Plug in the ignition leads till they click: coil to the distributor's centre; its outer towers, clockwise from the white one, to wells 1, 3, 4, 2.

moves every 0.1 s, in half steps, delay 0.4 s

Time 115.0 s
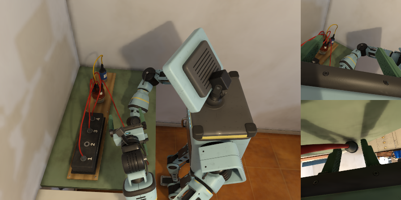C550 R514815397533558425591500540041e520749504 L486684385480506598596481521110e526738287

hold
hold
hold
hold
hold
hold
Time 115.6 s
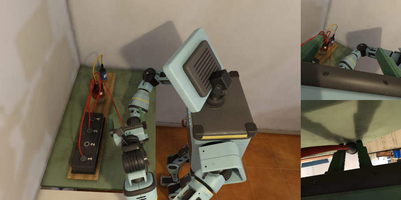C550 R515815398534557426591499541020e520750504 L487684385480506598596481521110e526738287

hold
hold
hold
R495486499
R491466501500500507500
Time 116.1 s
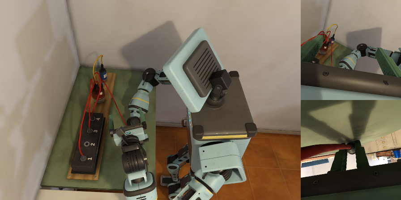C550 R515815398534557426591499541018e520750504 L487684385480506598596481521110e526738287

R474446504495500519500e488454519
R452434506495502534500e486442523
R430432505496502547500e486438520
R417438506496500556500e485434514
R408436506500500561500e480422505
